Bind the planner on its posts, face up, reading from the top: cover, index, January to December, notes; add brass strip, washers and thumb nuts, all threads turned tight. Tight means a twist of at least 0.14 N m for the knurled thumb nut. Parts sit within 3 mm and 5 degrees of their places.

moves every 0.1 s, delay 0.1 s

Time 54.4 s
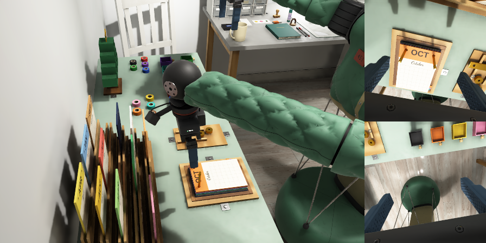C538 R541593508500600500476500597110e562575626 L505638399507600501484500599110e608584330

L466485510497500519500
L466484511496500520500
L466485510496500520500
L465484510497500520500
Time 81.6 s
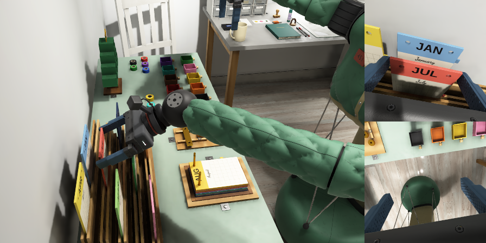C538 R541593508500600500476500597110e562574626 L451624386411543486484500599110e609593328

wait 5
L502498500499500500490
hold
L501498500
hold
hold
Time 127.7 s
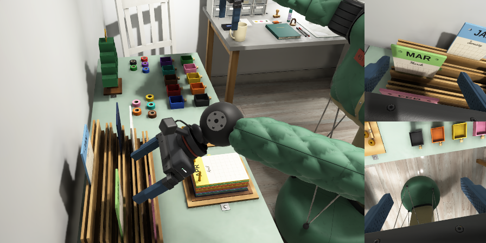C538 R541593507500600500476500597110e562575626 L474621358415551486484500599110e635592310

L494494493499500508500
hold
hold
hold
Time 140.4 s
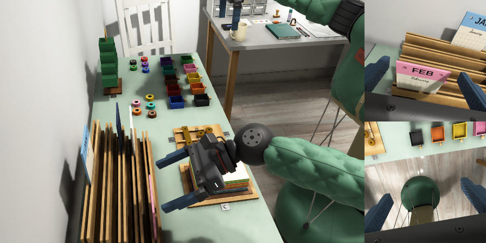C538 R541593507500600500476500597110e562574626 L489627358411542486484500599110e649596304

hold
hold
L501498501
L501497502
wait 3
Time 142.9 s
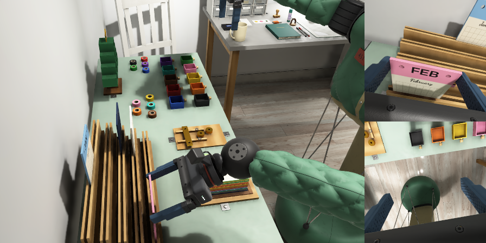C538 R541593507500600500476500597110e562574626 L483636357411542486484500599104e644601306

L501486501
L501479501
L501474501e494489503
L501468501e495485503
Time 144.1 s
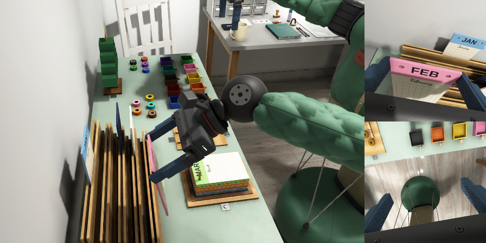C538 R541593507500600500476500597110e562575626 L485607360421560488485500599104e641582309

L508506510503500481500e475488514
L509507511503500481500e476488514
L510509513503500481500
L512512514503499481500
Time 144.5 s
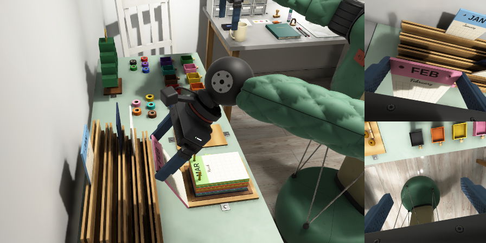C538 R541593507500600500476500597110e562574626 L488611364440580491485500599104e634577313

L513513516503499482500
L515515519503500482500
L516517521503500482500
L518519524503500481500
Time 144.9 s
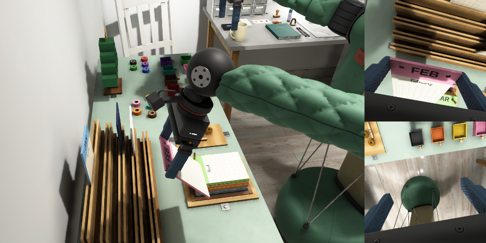C538 R541593507500600500476500597110e562574626 L493617370464593494484500599104e627575318

L518519524503500481500
L519519524504500481500
L518518523503500482500e476504517
L518518523503500482500
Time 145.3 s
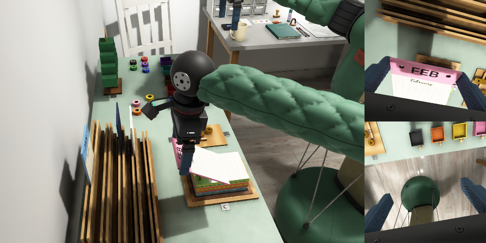C538 R541593508500600500476500597110e562574626 L501626381492600499484500599104e618576323

L518518523503500482500
L518518523504500481500
L518518522504500482500
L515522519503500483500
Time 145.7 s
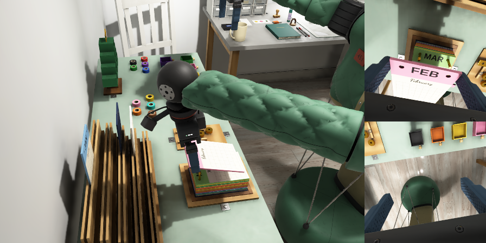C538 R541593508500600500476500597110e562574626 L508635390519598503484500599104e610578329

L511523513502500485500
L507520508502500490500
L503515502501500495500
L502507500500500498500
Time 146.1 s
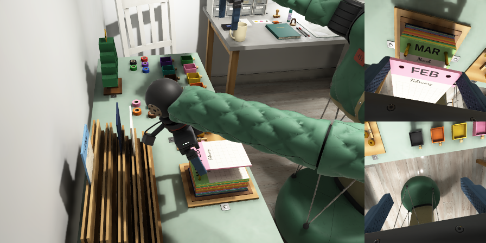C538 R541593508500600500476500597110e562574626 L513645397540592506484500599104e604584334

L502502499500500499500
L501498499e494500506
hold
hold
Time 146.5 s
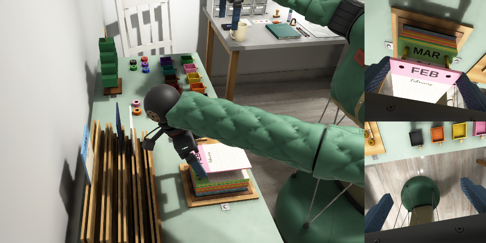C538 R541593508500600500476500597110e562574626 L513647397542591507484500599104e603585334

L501499500
hold
L501499499
hold
L502499499
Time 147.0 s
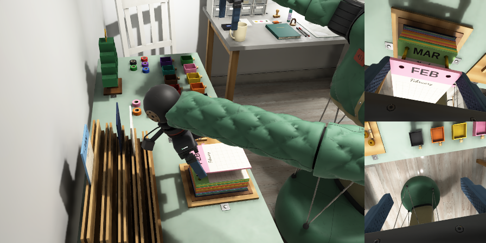C538 R541593508500600500476500597110e562574626 L513647397542591507484500599104e603585335

hold
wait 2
L501499500
L501501500
L501503500
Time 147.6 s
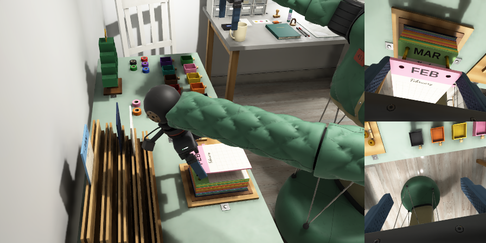C538 R541593508500600500476500597110e562574626 L513647396542591507484500599104e603585334

L502504499
L502504499
L501503500
L501503500
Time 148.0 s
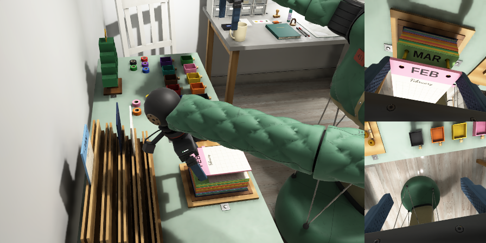C538 R541593508500600500476500597110e562574626 L513649396542591507484500599104e603586334

L501503500
L501503500
L501503500
L501503499
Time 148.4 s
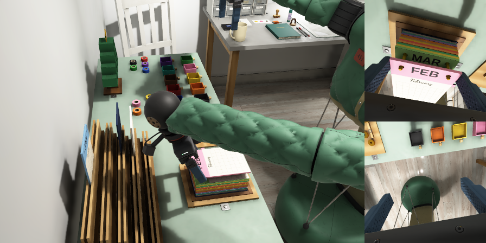C538 R541593508500600500476500597110e562574626 L513651397542591507484500599104e603587334

L501503499
L502503500
L502504500
L501503500
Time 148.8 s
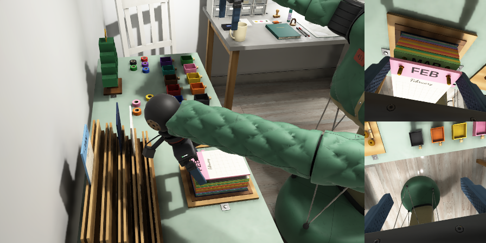C538 R541593508500600500476500597110e562574626 L513653396542591507484500599104e603588334

hold
hold
hold
L501498500500500500510
hold
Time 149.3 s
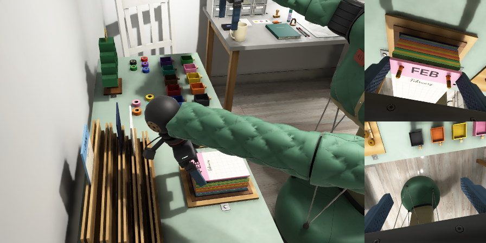C538 R541593508500600500476500597110e562574626 L513654397542591507484500599104e603589334

hold
hold
L502496499
L502490499500500501500
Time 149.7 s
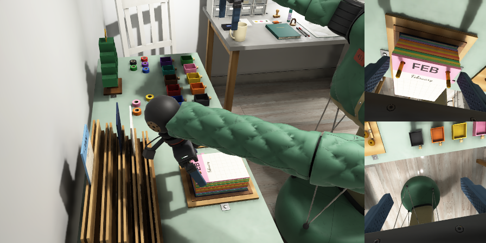C538 R541593508500600500476500597110e562574626 L513654397542591507484500599110e602589334

L500479500499500505500
L499469500498500510500
L494466498498500515500e507483496
L486471496497500517500
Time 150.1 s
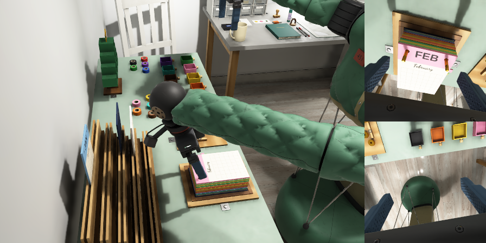C538 R541593508500600500476500597110e562574626 L512645396532595505484500599110e605585332

L478478495497500518500
L472484495497500519500
L470486494497500520500
L471487494497500519500
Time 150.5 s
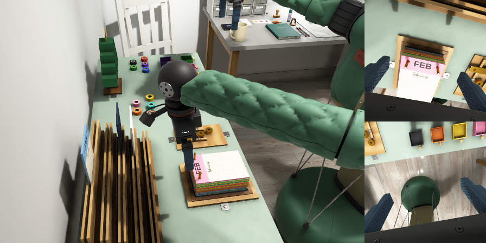C538 R541593508500600500476500597110e562574626 L502636395506600501484500599110e609579330

L471486494496500519500e499497502
L471486494496500519500e499497502
L471485494497500519500e498499502
L470485494497500520500
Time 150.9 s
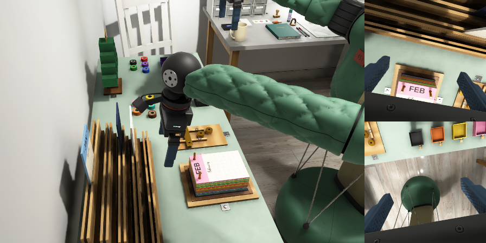C538 R541593508500600500476500597110e562574626 L489631392478597496484500599110e610576330

L471485494497500519500
L471485494497500519500
L472485493496500519500
L471484494496500520500
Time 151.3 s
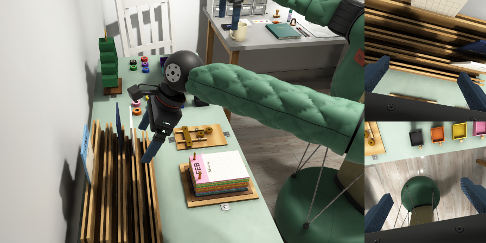C538 R541593508500600500476500597110e562574626 L476625390452587492484500599110e611576329

L471484494497500520500
L471483494497500520500
L473483494497500519500
L472483495497500519500
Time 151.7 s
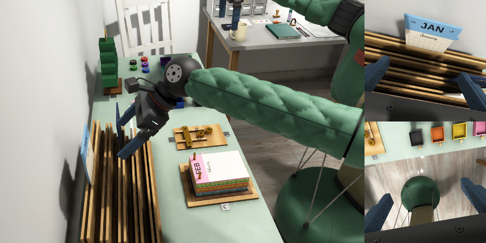C538 R541593508500600500476500597110e562575626 L463619387429570489484500599110e611578329

L473484494497500519500
L476485495497500518500
L481486496497500515500
L488490497498500510500
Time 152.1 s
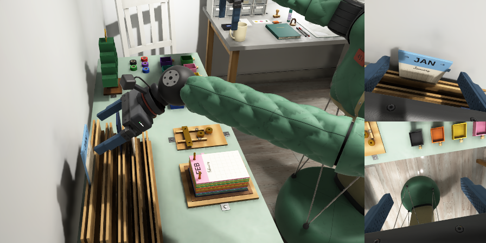C538 R541593508500600500476500597110e562574626 L451613386414549486484500599110e609582329

L494494498499500506500
hold
hold
hold
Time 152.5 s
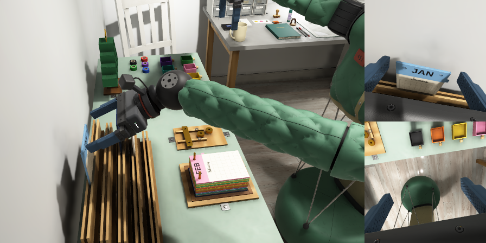C538 R541593508500600500476500597110e562574626 L448611385410542486484500599110e608584330

L501498500
hold
hold
L501498500
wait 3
L499500499
L496502499
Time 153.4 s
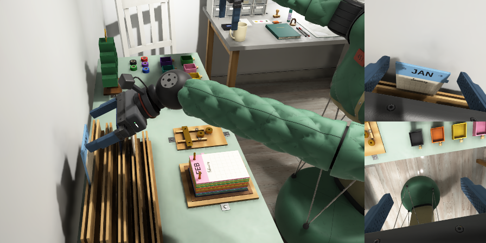C538 R541593508500600500476500597110e562574626 L448611385410542486484500599110e608584330

L492507499
L490511499e487505511
L492514498e489508509
L495513498
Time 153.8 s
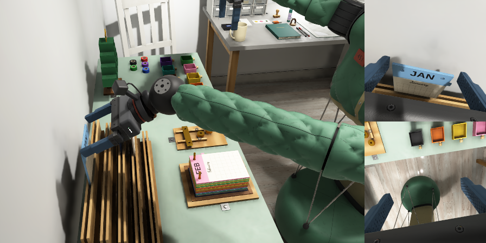C538 R541593508500600500476500597110e562574626 L444615385410542486484500599110e606585332

L498512498
L499506499
L501503500
hold
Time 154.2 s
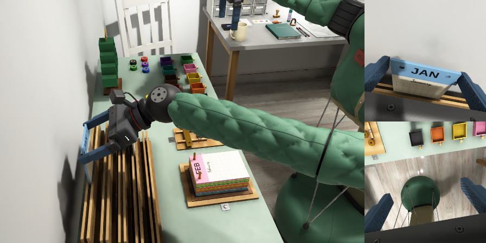C538 R541593508500600500476500597110e562574626 L443620384410542486484500599110e605588333

hold
L501498500
L501498500500500500490
hold
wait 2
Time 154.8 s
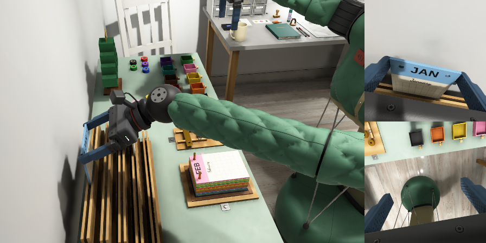C538 R541593508500600500476500597110e562574626 L443620384410542486484500599104e604588333

L501498500
L501493500
L501486500
L502479500
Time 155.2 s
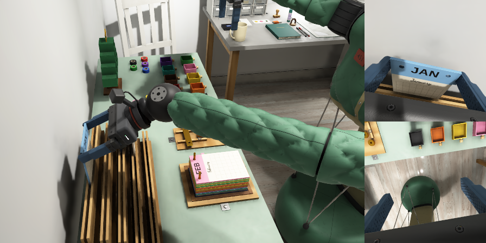C538 R541593508500600500476500597110e562574626 L443618384411542486484500599104e604587333

L502473500
L501467500
L501461500
L502453500500500499500
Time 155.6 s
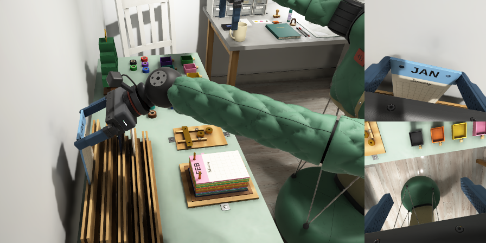C538 R541593508500600500476500597110e562574626 L443607384410542486484500599104e605583333

L504451500501500496500
L509465501502500490500
L513485502503500485500
L515499502503500482500
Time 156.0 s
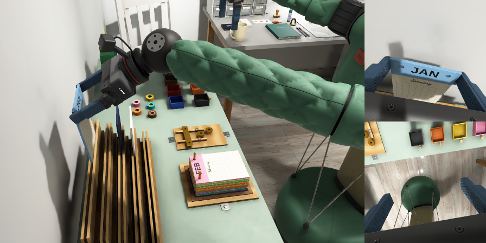C538 R541593508500600500476500597110e562574626 L445591385415551487484500599104e605572335

L516504502503500481500
L516507502503500481500
L517507502503500481500
L520508503503500481500
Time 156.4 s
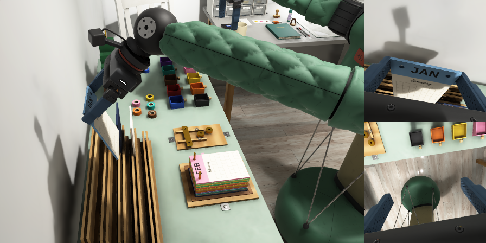C538 R541593508500600500476500597110e562574626 L452594386435575490484500599104e603567339

L523511504503500481500
L526515505504500481500
L530520505504500481500e491504508
L535525505503500481500
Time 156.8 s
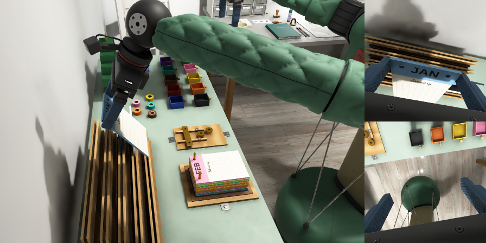C538 R541593508500600500476500597110e562574626 L463601388459591494485500599104e602566341

L539527506503500482500
L542531507503499481500
L542532507503499481500
L543533507503500481500
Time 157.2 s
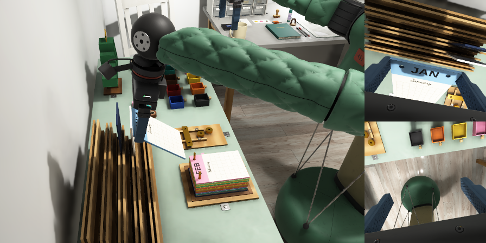C538 R541593508500600500476500597110e562574626 L477612390481598497484500599104e603568339

L544533507504500481500
L544532507504500481500e497516498
L544531507503500481500
L544531507503500480500
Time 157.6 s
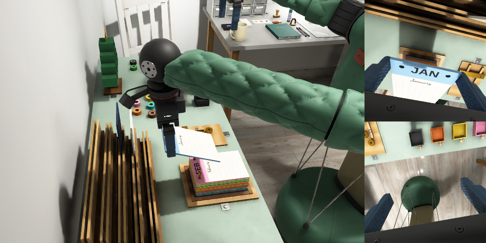C538 R541593508500600500476500597110e562574626 L495626393509600502485500599104e604574336

L542532507503500481500
L535532506503499483500
L526532504503499485500
L514525502502500490500e489517507
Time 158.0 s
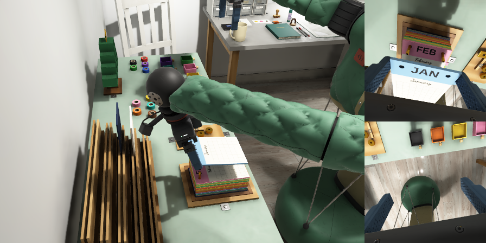C538 R541593508500600500476500597110e562574626 L511640396534594506484500599104e605581334

L506517500501500494500
L502506500
L501503500500500499500
L501499500
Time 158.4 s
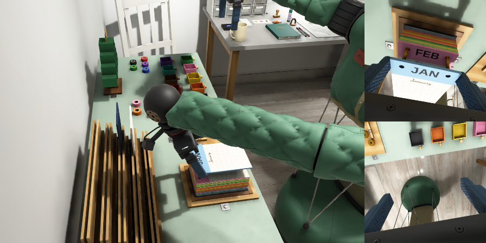C538 R541593508500600500476500597110e562574626 L513646396542591507484500599104e603585334

hold
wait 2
L501499499
L501501499
L501503499
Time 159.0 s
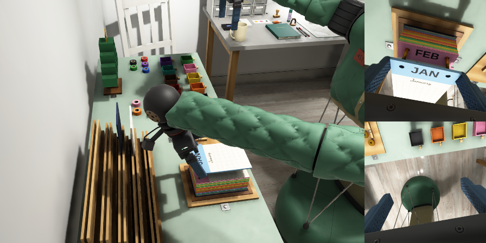C538 R541593508500600500476500597110e562574626 L513647396542591507484500599104e603585334

L501503500
L501503500
L501503500
L501504500
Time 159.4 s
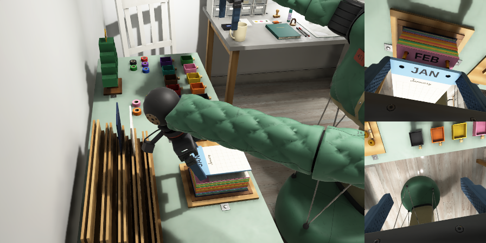C538 R541593508500600500476500597110e562574626 L513649396542590507484500599104e603586334

L501503500
L501503499
L501504499
L501504500
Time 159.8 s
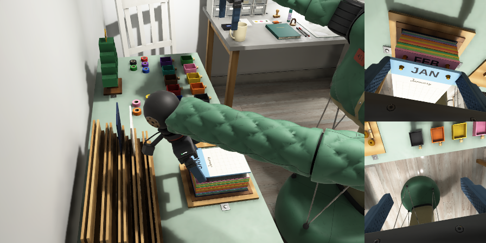C538 R541593508500600500476500597110e562574626 L513651396542591507484500599104e603587334

L502504500
L502502500
hold
hold
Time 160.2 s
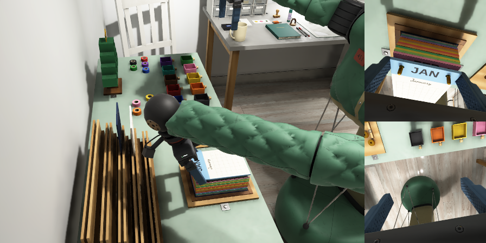C538 R541593508500600500476500597110e562574626 L513653396542591507484500599104e603589334

L501499500500500500510
hold
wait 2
L501497500
L501492500500500501500
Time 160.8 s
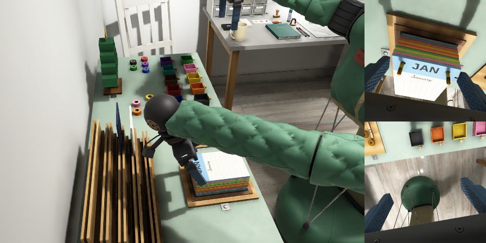C538 R541593508500600500476500597110e562574626 L513653396542590507484500599110e602589334

L501485499499500502500
L501477499498500507500
L500472501498500513500e508484495
L495474504498500517500
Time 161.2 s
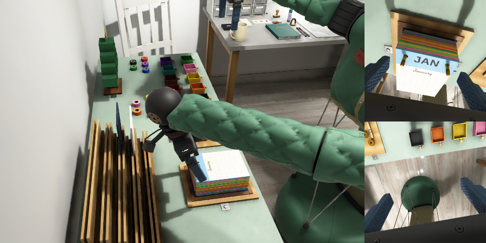C538 R541593508500600500476500597110e562574626 L513648396538592505484501599110e604586333

L489479507497500519500
L484487509497500519500
L481490510497500519500
L480492511497500518500
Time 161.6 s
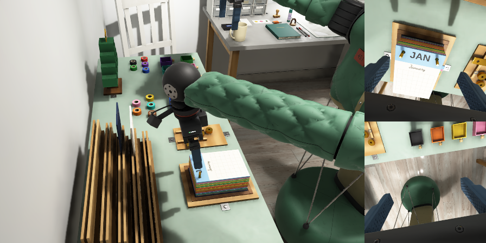C538 R541593508500600500476500597110e562574626 L508639399512599502484500599110e609580330

L480492511497500519500
L480491512497500520500
L480491511497500519500e496498504
L480491511497500519500
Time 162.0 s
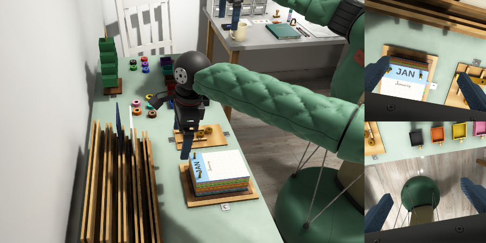C538 R541593508500600500476500597110e562574626 L499636404484599498484500599110e610578329

L480491511497500519500
L480490511497500519500
L481490512496500519500
L481489511496500519500
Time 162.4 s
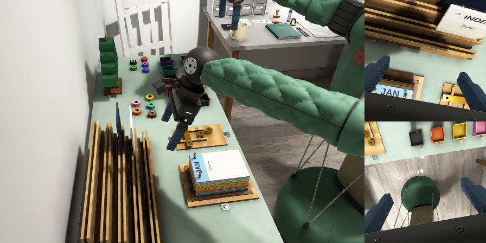C538 R541593508500600500476500597110e562574626 L490633409458590493484500599110e610576330

L481489512497500520500
L481489511497500520500
L482490511497500519500
L482489511497500519500
